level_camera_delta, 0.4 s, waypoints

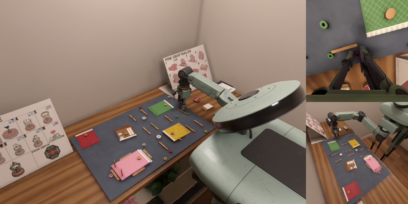R 197 836 1080, 0 100 0, -37 0 93, 15. Base. Camera 1685, 0 60 80, 100 -1 0

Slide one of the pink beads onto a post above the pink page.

R494481492500500500496 B500500500
